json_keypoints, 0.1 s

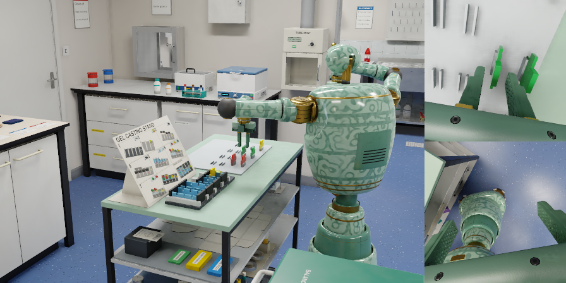R 409 -216 237, 0 0 -100, 0 -100 0, 110. L 398 345 70, 0 0 -100, -72 -69 0, 30. Base. Camera -1635 1361 741, 89 -37 -28, -38 -92 0
{"right": {"points": [409.1, -215.7, 356.8, 409.0, -150.8, 236.7, 409.0, -280.8, 236.8]}, "left": {"points": [398.0, 345.7, 190.2, 379.7, 328.0, 70.3, 415.6, 362.5, 70.1]}, "base": [0.0, 0.0, 0.000]}

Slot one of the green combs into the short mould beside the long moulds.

{"right": {"points": [409.0, -215.5, 356.8, 409.0, -150.6, 236.7, 408.9, -280.6, 236.8]}, "left": {"points": [398.3, 345.5, 180.3, 380.2, 327.7, 60.5, 416.0, 362.2, 60.2]}}
